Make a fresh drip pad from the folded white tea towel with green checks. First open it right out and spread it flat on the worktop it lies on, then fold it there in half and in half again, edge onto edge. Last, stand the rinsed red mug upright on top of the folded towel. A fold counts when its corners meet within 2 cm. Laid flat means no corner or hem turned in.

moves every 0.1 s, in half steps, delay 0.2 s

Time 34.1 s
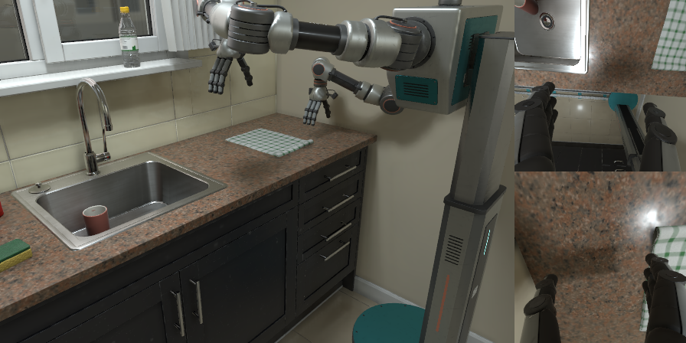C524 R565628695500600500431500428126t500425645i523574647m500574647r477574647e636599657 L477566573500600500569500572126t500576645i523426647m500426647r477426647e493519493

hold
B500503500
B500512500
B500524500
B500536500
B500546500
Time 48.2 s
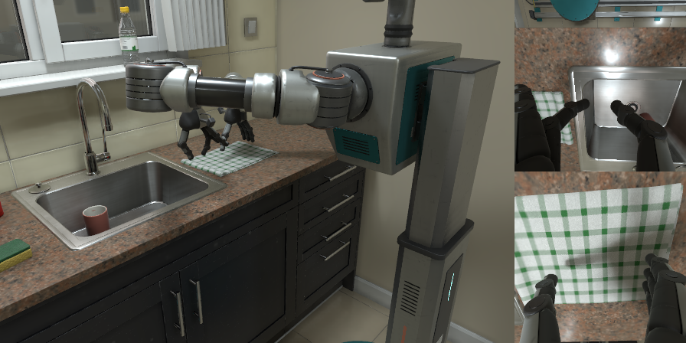C524 R478631630500600501565499576126t500425645i523574647m500574647r477574647e560588611 L449614548502600502427503431031t500525645i523400632m500476646r477400632e440546465

R589472561500500497500e580496567 L529512531500492500500
R590474559500500497500e589474575 L533512535500494500500
R592478561500500497500e593460573 L539512543500494500500
R592482563e596450568 L546514556
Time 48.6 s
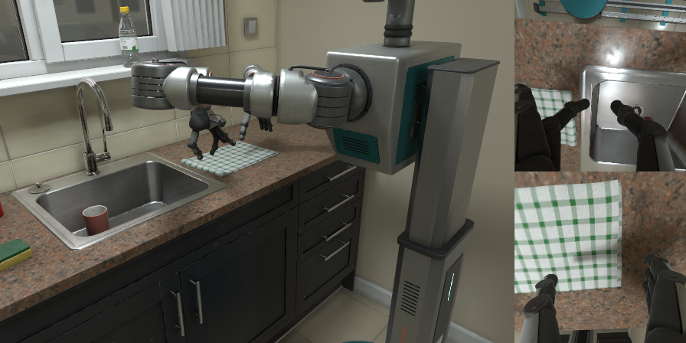C524 R497625643501600503565497576126t500425645i523574647m500574647r477574647e578588625 L456617555502600502431503427031t500525645i523400632m500476646r477400632e440546473

R592486561499502499500e597448558 L552516567500498500500
R592490561e590464542 L558514575
R592492561e582486527 L562514582
R586494558499502499500e574490519 L562516585
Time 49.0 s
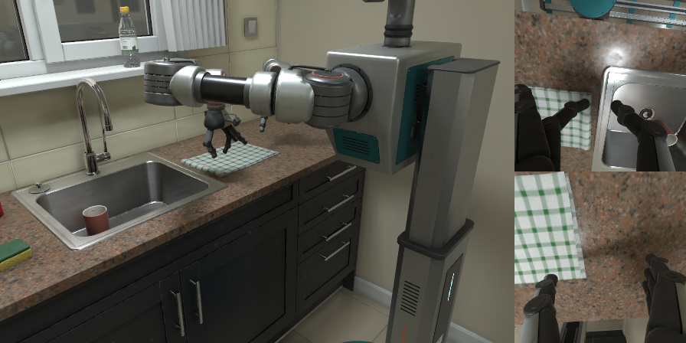C524 R517622657502600503566496575126t500425645i523574647m500574647r477574647e599578638 L467620569502600502433503426031t500525645i523400632m500476646r477400632e445548489

R580494555 L562518585503500500500
R570496548500502500500 L561520587
R560498539 L559522585
R551498533500502500500 L560524588
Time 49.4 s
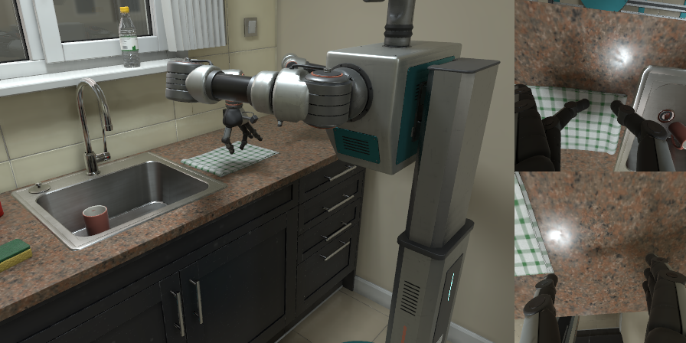C524 R535620669502600502567497574126t500425645i523574647m500574647r477574647e614576642 L481624589502600502433503426031t500525645i523400632m500476646r477400632e454551509

R544498532 L560524588
R543500530500502500500 L560526588
R544502529 L558526590
R544502529501502499500 L558526590
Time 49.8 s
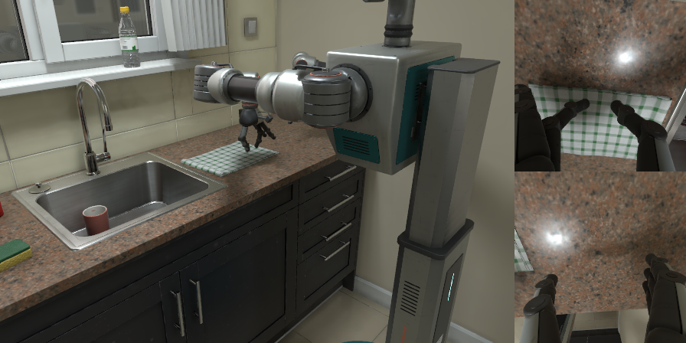C524 R545620676502600502568497573126t500425645i523574647m500574647r477574647e622576642 L493629608503600502433503426031t500525645i523400632m500476646r477400632e471557528

R540500528 L555524584
R524498518500502500500 L535514550
L510506515
R499498499 L494500500
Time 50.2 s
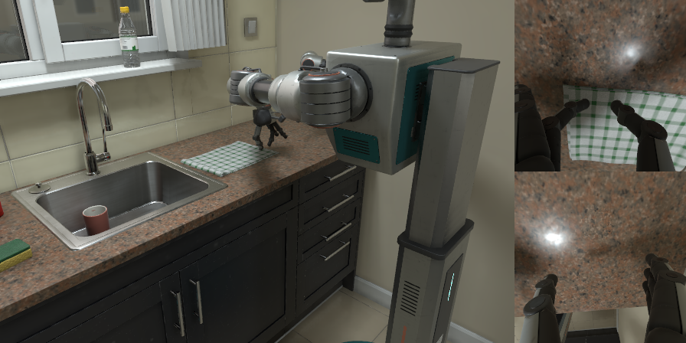C524 R554620682502600502569497572126t500425645i523574647m500574647r477574647e628575642 L505634624503600502433503426031t500525645i523400632m500476646r477400632e492563542

hold
hold
hold
L503500503
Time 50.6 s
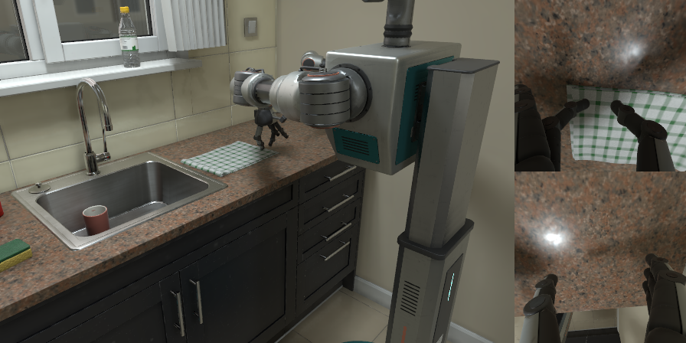C524 R553620682503600502569496572126t500425645i523574647m500574647r477574647e628575642 L504634624502600503433504426031t500525645i523400632m500476646r477400632e492563542

R501502501
hold
hold
hold
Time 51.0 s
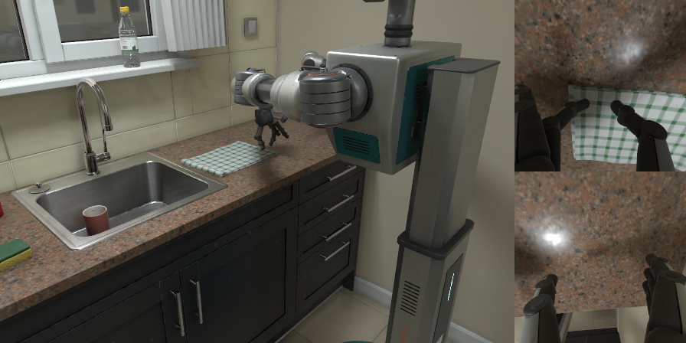C524 R554620682503600502569497572126t500425645i523574647m500574647r477574647e628575642 L504634625502600503433504426031t500525645i523400632m500476646r477400632e492563542

hold
R509500506 L512506517
R513500510 L519508529
R511500508 L517506522
hold
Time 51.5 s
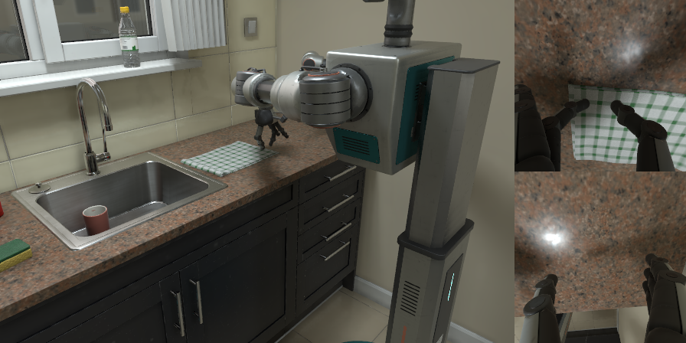C524 R555620683503600502569496572126t500425645i523574647m500574647r477574647e629575642 L506635627502600503433504426031t500525645i523400632m500476646r477400632e499564544

hold
hold
hold
hold
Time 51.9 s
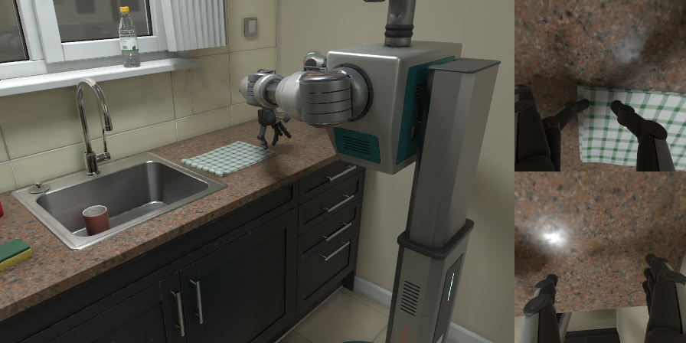C524 R556620684502600502569497572126t500425645i523574647m500574647r477574647e629575642 L507635629502600503433503426031t500525645i523400632m500476646r477400632e501564545

hold
R499500499
hold
hold
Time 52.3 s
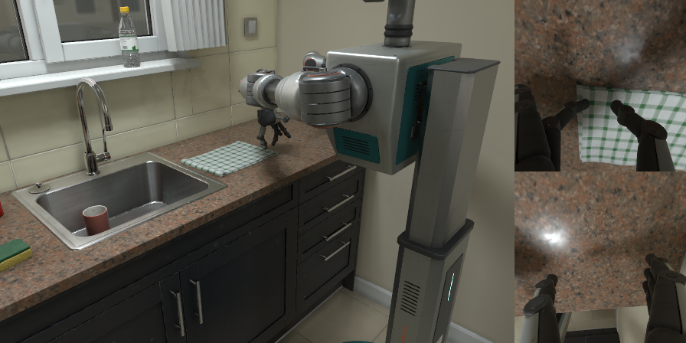C524 R556620684503600502569497572126t500425645i523574647m500574647r477574647e629575642 L507635629502600503433503426031t500525645i523400632m500476646r477400632e501564545

hold
R501500501
Ri500502499r500502499
Ri500510496r500509496
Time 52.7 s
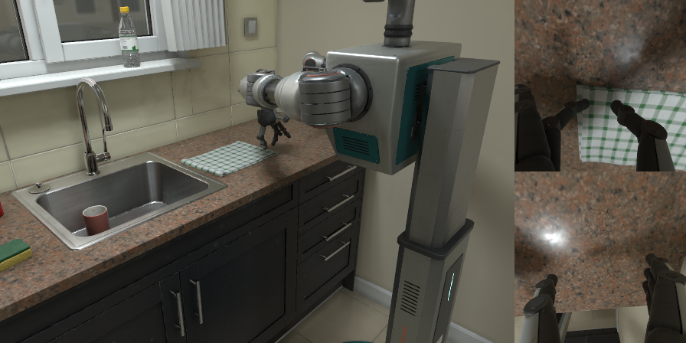C524 R555620683503600502569497572126t500425645i523574647m500574647r477574647e629575642 L507635629502600503433504426031t500525645i523400632m500476646r477400632e501564545

Ri500517491r500517491
Ri500523486r500519489
Ri500519487r500517489
Ri500513490r500513491
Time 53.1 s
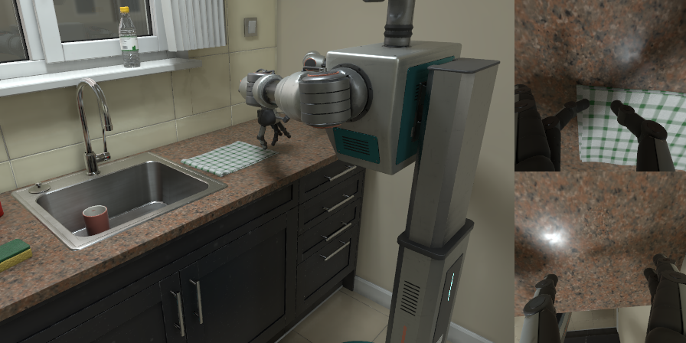C524 R555620683503600502569497572126t500425645i523593636m500574647r477591638e629575642 L507635629502600503433504426031t500525645i523400632m500476646r477400632e501564545

Rr500509493
hold
hold
L502516507
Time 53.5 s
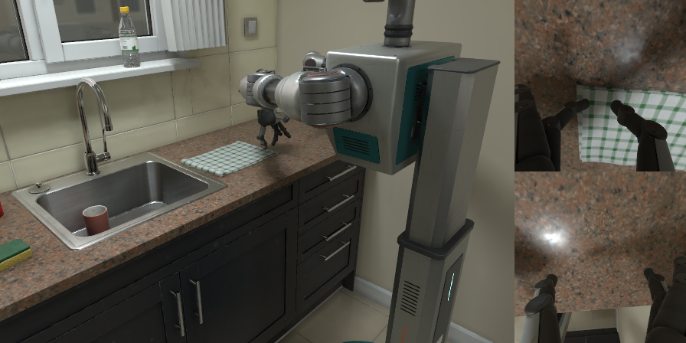C524 R556620683503600502569497572126t500425645i523602629m500574647r477602630e629575642 L507635629502600503433504426031t500525645i523400632m500476646r477400632e501564545

L503522508
L503514506
Le507510501
hold
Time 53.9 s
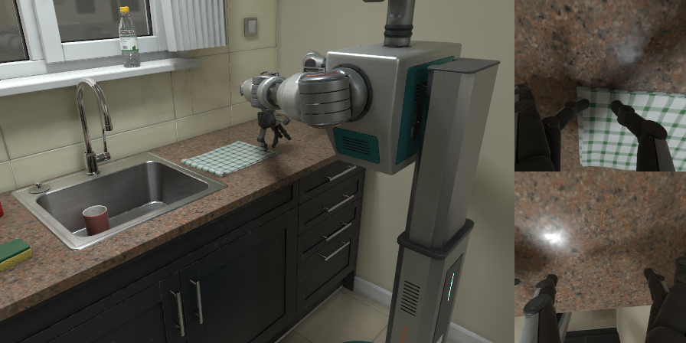C524 R556620683503600502569497572126t500425645i523602629m500574647r477602629e629575642 L507638630502600503433503426031t500525645i523400632m500476646r477400632e505567546

hold
hold
hold
hold
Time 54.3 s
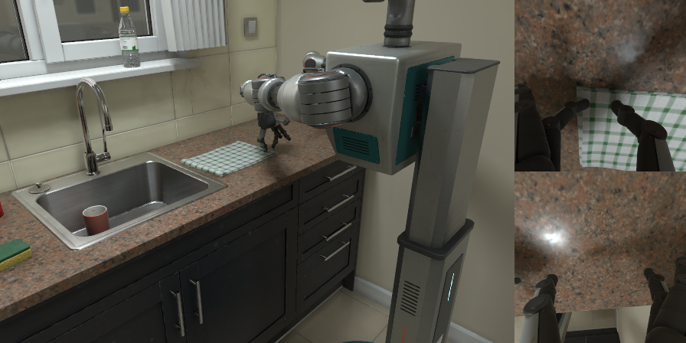C524 R555620683503600502569496572126t500425645i523602629m500574647r477602629e629575642 L507639630502600503433504426031t500525645i523400632m500476646r477400632e505568546

hold
L499500499
hold
hold
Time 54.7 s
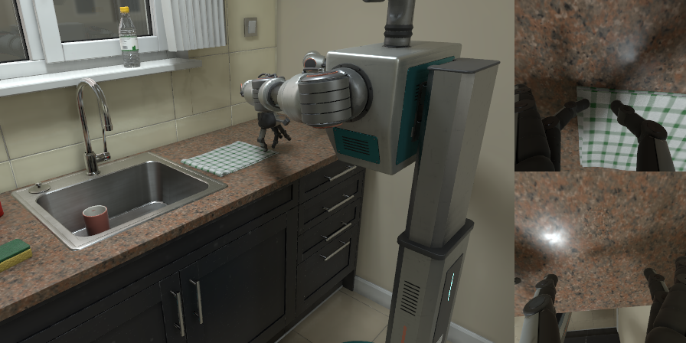C524 R556620683503600502569497572126t500425645i523602629m500574647r477602629e629575642 L507639630502600503433503426031t500525645i523400632m500476646r477400632e505568546

hold
L501510501504500504500
L504522501509500508500
L503522500509500508500
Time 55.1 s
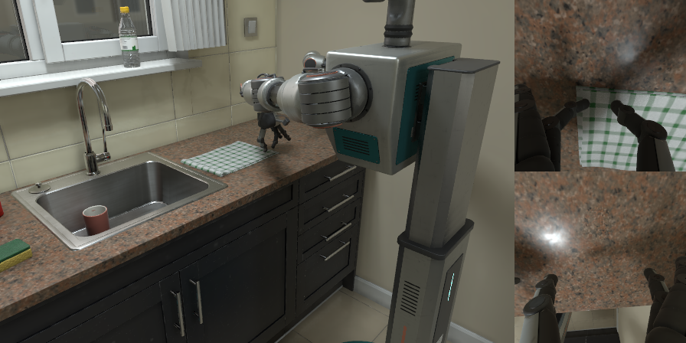C524 R556620683503600502569497572126t500425645i523602629m500574647r477602629e629575642 L507639630501600504433504426031t500525645i523400632m500476646r477400632e504568546

L500516500506500506500
L500512500504500504500
L501508501
L501508501501500501500t500501500
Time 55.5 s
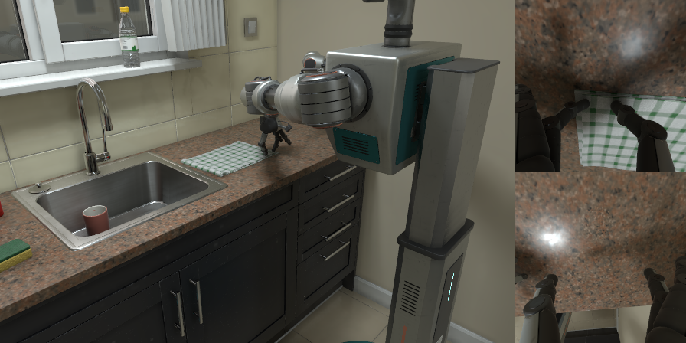C524 R556620683503600502569497572126t500425645i523602629m500574647r477602629e629575642 L508643630496599509433504426031t500525645i523400632m500476646r477400632e500569544

hold
hold
hold
Lt500498500i500497497m500502500r500497497
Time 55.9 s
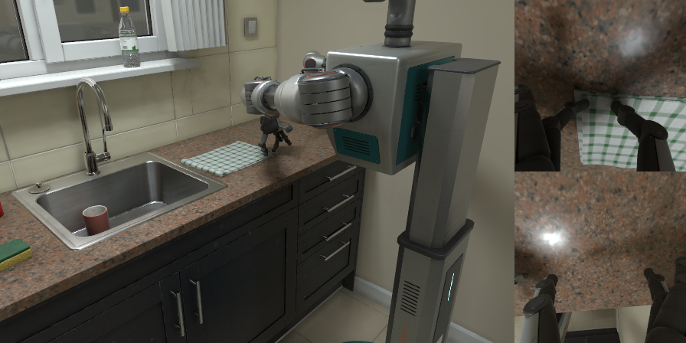C524 R556620683503600502569496572126t500425645i523602629m500574647r477602629e629575642 L508643630494599509433503426031t500525645i523400632m500476646r477400632e500569544

Lt500496500m500504500
hold
Lt500496500i500497497m500504500r500497497
Lt500496500m500504500
Lm500504500
Lt500496500m500504500
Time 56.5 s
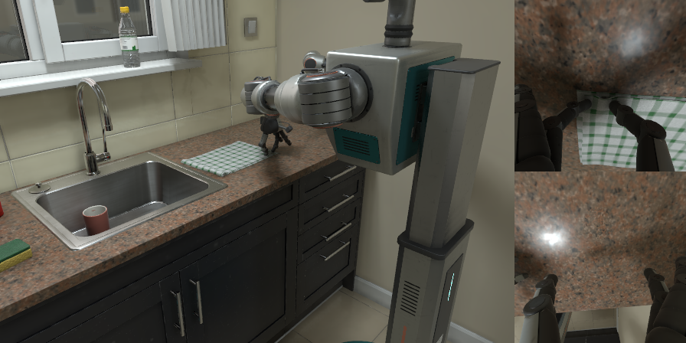C524 R556620683503600502569496572126t500425645i523602629m500574647r477602629e629575642 L508643630494599509433503426022t500521644i523401632m500481646r477401632e500569544

Lm500504500
Lt500496500m500504500
Lm500504500
Lt500496500m500504500
Lt500501500m500504500
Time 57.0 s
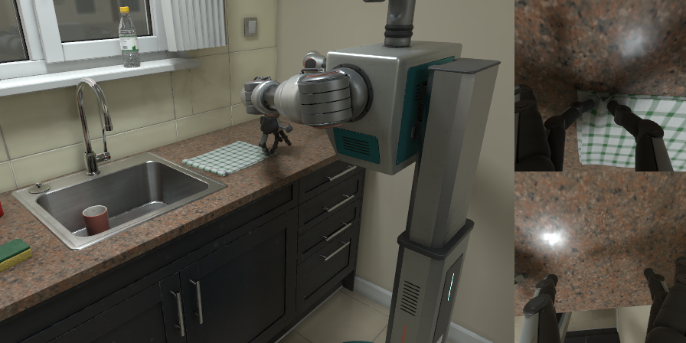C524 R556620683503600502569496572126t500425645i523602629m500574647r477602629e629575642 L508643630495599510433503426016t500519644i523401632m500485646r477401632e500569544

Lm500504500
Lm500505500
hold
Lm500505500
Lt500501501m500505500
Lm500505500
Lm500505500
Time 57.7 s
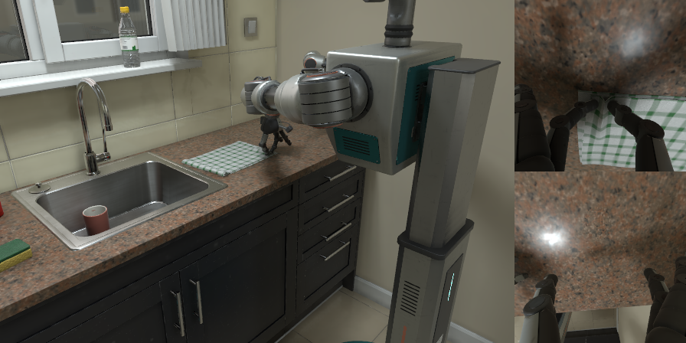C524 R556620683502600502569497572126t500425645i523602629m500574647r477602629e629575642 L508643630495599510433504426011t500520644i523401632m500491647r477401632e500569544

Lm500505500
Lm500505500
Lt500499500m500502499
Lt500495499i500497498m500506497r500498498
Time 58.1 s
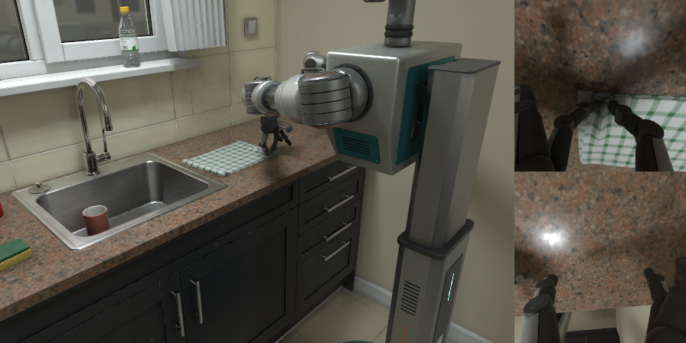C524 R556620683502600502569497572126t500425645i523602629m500574647r477602629e629575642 L508643630495599510433504426007t500520645i523401632m500496647r477401632e500569544

Lt500491497i500501501m500511494r500501501
Lt500490497i500505504m500513494r500504503
Li500507506m500511494r500506504
Li500507505r500506504
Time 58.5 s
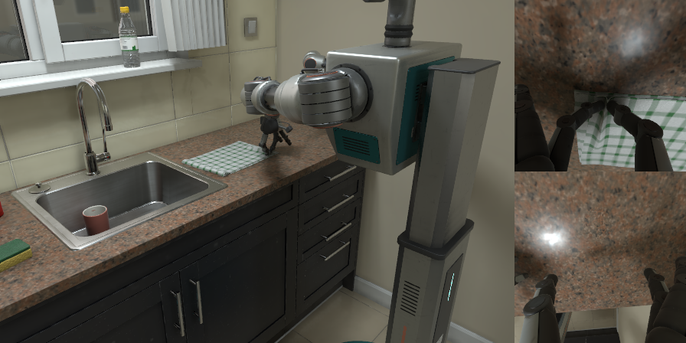C524 R555620683503600502569496572126t500425645i523602629m500574647r477602629e629575642 L508643630495599510433503426000t500518644i523401632m500500645r477403634e500570544

Li500506504r500507504
Lr500507504
L500504503r500507504
L497494500i500498498r500507504
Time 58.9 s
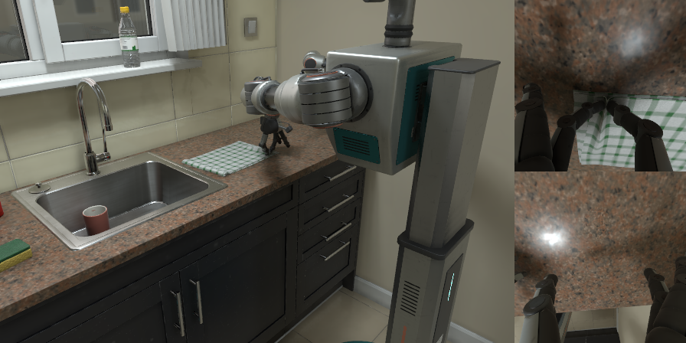C524 R556620683503600502569496572126t500425645i523602629m500574647r477602629e629575642 L508643630494599509433503426000t500518644i523412641m500500645r477411639e500569544

L497484497r500507504
L496476496r500507503
L493472493
L493472493
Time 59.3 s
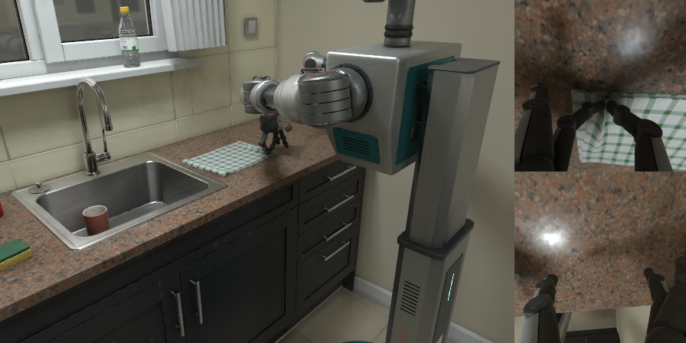C524 R556620683503600502569497572126t500425645i523602629m500574647r477602629e629575642 L507641630495599510433504426000t500517644i523416643m500500645r477419644e497568543

L496476496
L497486497
Li500495497
hold
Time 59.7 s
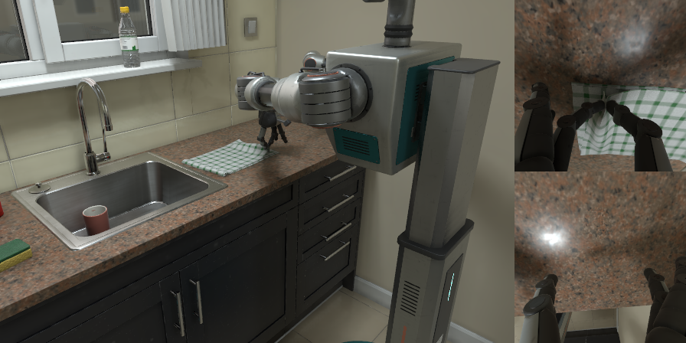C524 R555620683503600502569497572126t500425645i523602629m500574647r477602629e629575642 L506635628495599510433504426000t500517644i523416643m500500645r477423645e493565542

hold
hold
R499498499t500505500m500494500 L496492496499506499500
R496498496t500511500m500489500 L490480490497514500500
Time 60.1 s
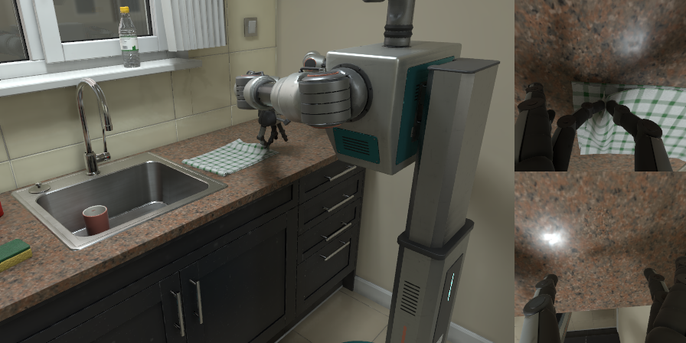C524 R556620683503600502569497572126t500425645i523602629m500574647r477602629e629575642 L506635628495599510433504426000t500517644i523412641m500500645r477423645e493565542

R493496493t500511500m500488500 L480466483496524499500
R491494492t500510499m500489499 L473456476496532496500
R491492492t500508499m500489499 L471454475494536497500
R490492490t500506500m500489500 L471452475494536497500
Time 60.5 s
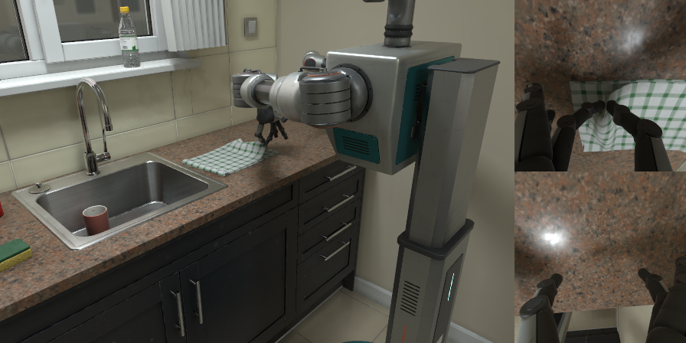C524 R555620682502600502569497572109t500435646i523602629m500562647r477602629e629575642 L503630626497600508423503436000t500517644i523411640m500500645r477423645e487562539

R491494492t500506500m500487500e496494501 L473452476494536497500
R491494492t500507500m500487501e496494501 L471452475494534497500
R490494490t500508499m500488500e496494501 L471454475494534497500
R488496489t500509500m500488500e493496502 L470458474494536497500
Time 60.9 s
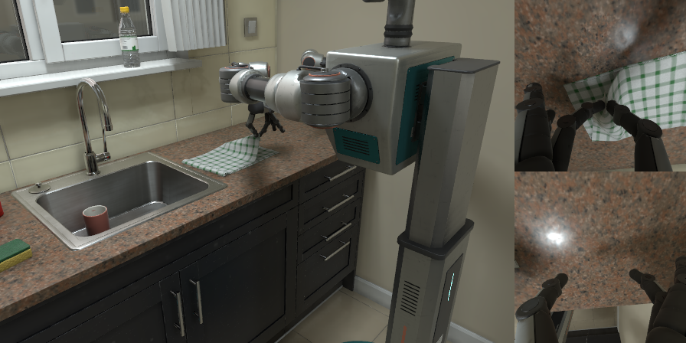C524 R552618680503600503569496572087t500443645i523602629m500547647r477602629e628574643 L497619620501600505409503459000t500517644i523411640m500500645r477423645e480556535

R487498487t500509500m500488500e492502500 L466468472496536499500
R484500485t500509500m500489500 L466478472496536499500
R481504482t500510500m500495500 L464484471499536499500
R481506482t500509500m500496500 L461490468500536500500
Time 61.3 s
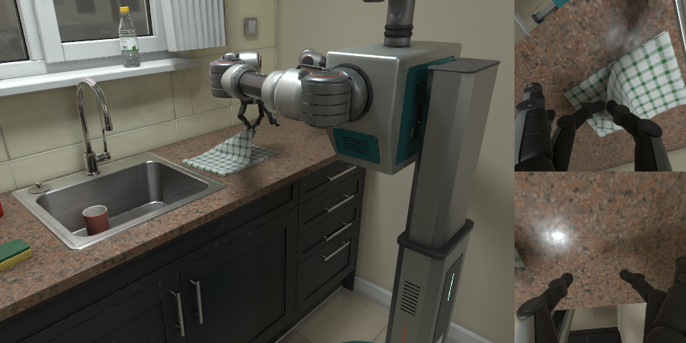C524 R550617678503600502569496572064t500452645i523602629m500533647r477602629e626574643 L490611614503600501401503485000t500517644i523411640m500500645r477423645e474553531

R480508481t500510500 L461494468500536500500
R478508479t500512500 L461496468499536499500
R478508479t500502500m500495499 L461496468499536499500
R480506481t500508498i500498502m500486496r500498502 L461494468500536500500
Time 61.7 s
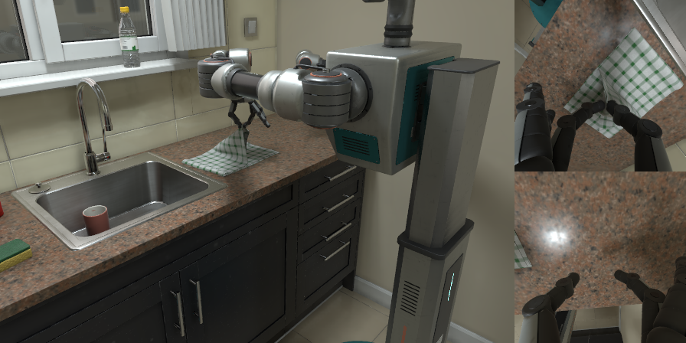C524 R545619673503600503569496572046t500464645i523602629m500528647r477602629e623575642 L480608606504600500401504517000t500517644i523411640m500500645r477423645e466552524

R480506481t500504500i500501500m500501500r500500499 L461494468499536501500
R480506481t500506499i500499501m500497499r500499500 L461494468499534501500
R480508481t500502501i500501499m500508502r500502498 L460494470500534500500
R480508481t500501500m500505501r500502498 L461494468500536500500
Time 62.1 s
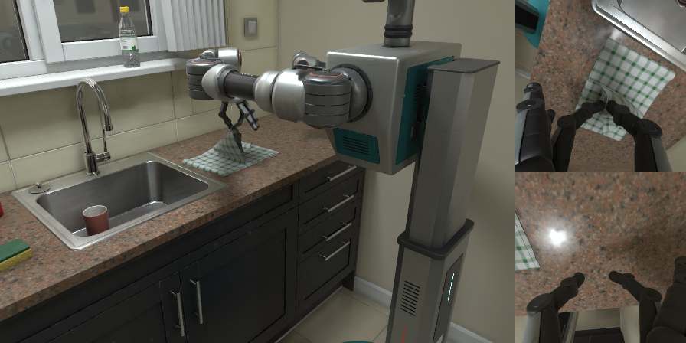C524 R541620669503600502569496572035t500469645i523602629m500522645r477601631e620577642 L473607600503600498408503540000t500517644i523411640m500500645r477423645e460551517

R478506479i500501499 L461494468500536500500
R478506479r500504496 L461496468500536500500
R480506481r500504496 L460496470499536499500
R478506479 L461496471499536499500
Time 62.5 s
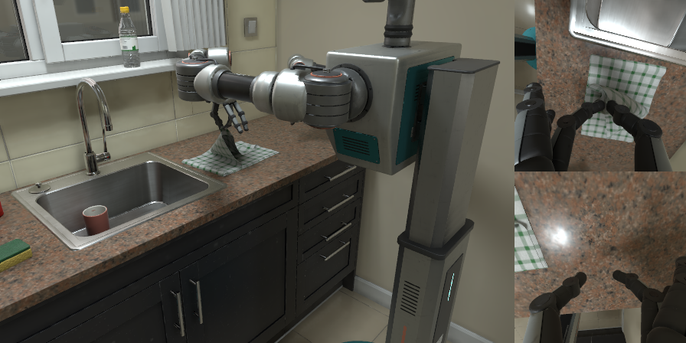C524 R536622665503600502569496572039t500470645i523603629m500527646r477599633e616578641 L464606593503600498423503563000t500517644i523411640m500500645r477423645e455550510

R477508478 L461500468500536500500
R477512478 L460506467500536500500
R476512476 L460510467500536500500
R474512475e482502496 L460514467499536501500
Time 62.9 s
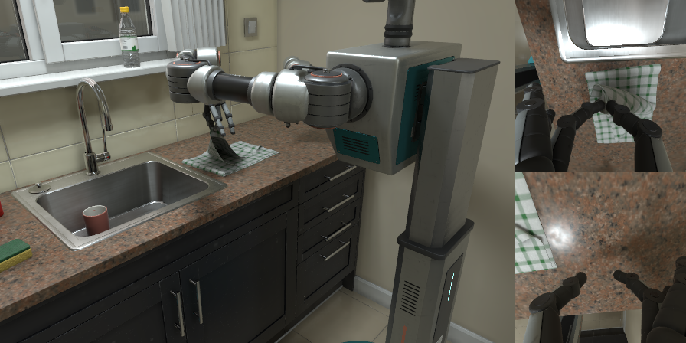C524 R532623660503600502569496572039t500471645i523603629m500528646r477599633e612580640 L456606586502600497443504582000t500517644i523411640m500500645r477423645e451550503

R474514475 L458516465499536501500
R474514475 L460518467500536500500
R476514476 L460518467500536500500
R474514475 L458518465500536500500
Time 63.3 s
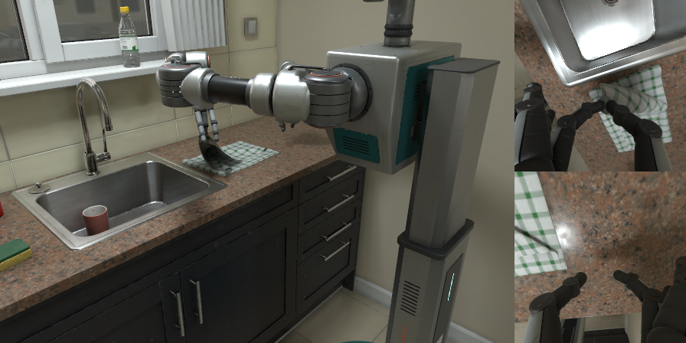C524 R526626654503600502569496572039t500471645i523603629m500528646r477599633e608581639 L447609578501600496468504595000t500517644i523411640m500500645r477423645e447552496

R474516475 L460516467500536500500
R474514475 L460516467500536500500
R474514475 L458516465500536500500
R474514475 L458516465500536500500
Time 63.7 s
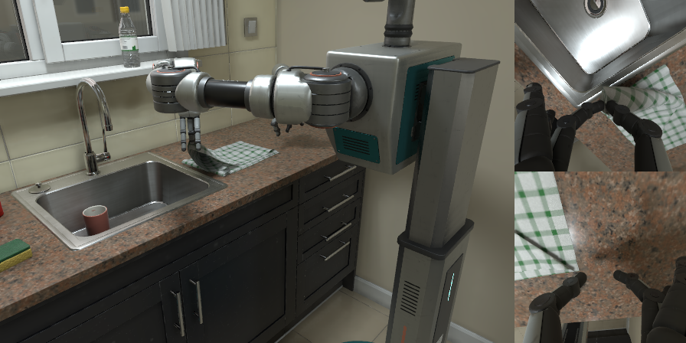C524 R520629649503600502569496572039t500471645i523603629m500528646r477599633e603584637 L438613570500600496495504600000t500517644i523411640m500500645r477423645e444553489

R474514475 L460516467500536500500
R474514475 L460518467500536500500
R474514475 L460518467501536501500
R476512476 L460516467501534501500
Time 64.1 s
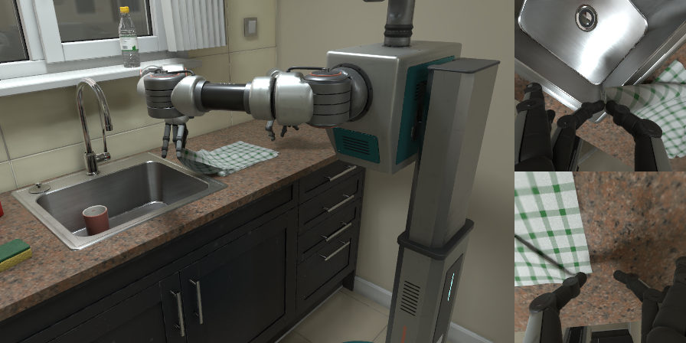C524 R515632643503600502569496572039t500471645i523603629m500528646r477599633e597586635 L429616563500600496523504597000t500517644i523411640m500500645r477423645e442555482

R480510481 L467512474500528500500
R486508486 L476508479500520500500
R493504493 L488504489500512500500
R499502499
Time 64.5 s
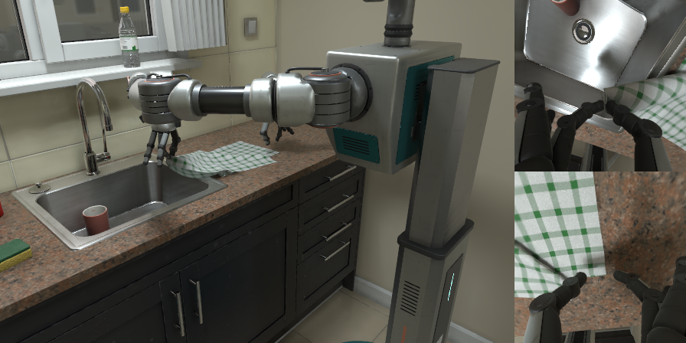C524 R510635638503600502569496572039t500471645i523603629m500528646r477599633e593588633 L421620556499600497547503588000t500517644i523411640m500500645r477423645e441556477

L501500501
R500500500
hold
hold
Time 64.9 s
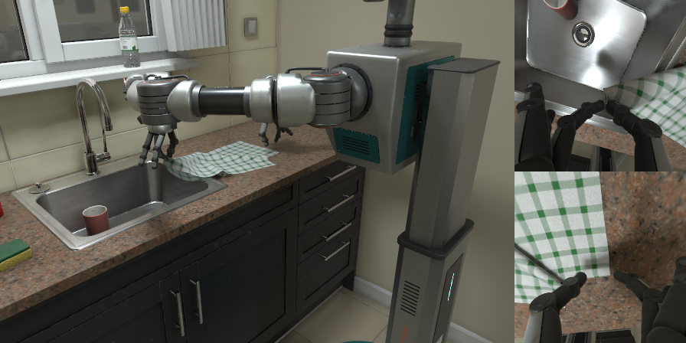C524 R509635638503600502569496572039t500471645i523603629m500528646r477599633e593588633 L420620555498600497548503587000t500517644i523411640m500500645r477423645e441556477

hold
R499498499e500494503
Re500494503
R500500500
hold
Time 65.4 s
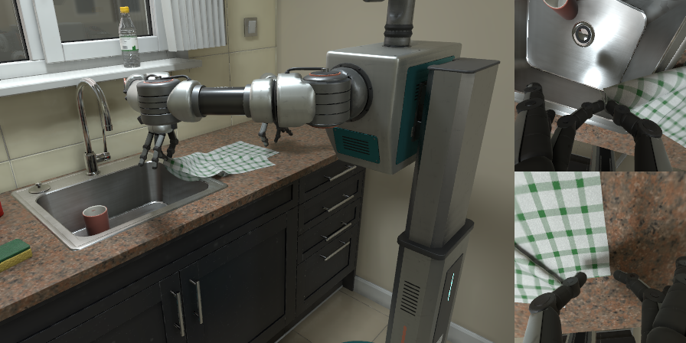C524 R509635638502600502569497572039t500471645i523603629m500528646r477599633e593587633 L420620555498600497548503588000t500517644i523411640m500500645r477423645e441556477

hold
R497504497
R491508494500498500500
R484520488500496500500
R480530483500496500500
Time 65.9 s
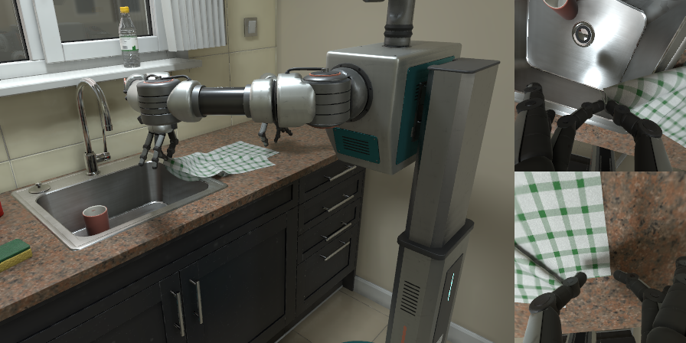C524 R509636637502600502569497572039t500471645i523603629m500528646r477599633e592587632 L420620555498600497548503588000t500517644i523411640m500500645r477423645e441556477

R486530489500496500500
R496524496
R499518499
R501512501
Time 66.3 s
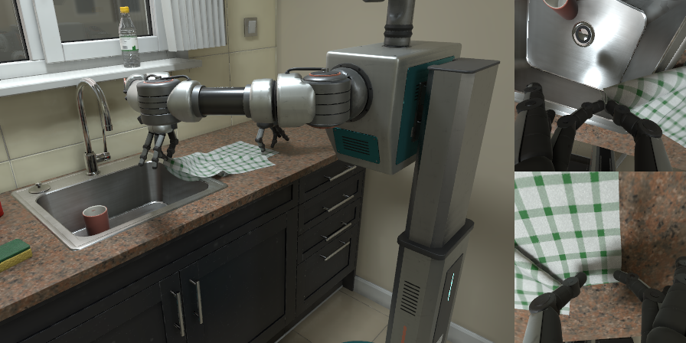C524 R506641635503600502567496574039t500471645i523603629m500528646r477599633e590590630 L420620555498600497548503588000t500517644i523411640m500500645r477423645e441556477

R509506508
R517504517
R527504529
R539504540
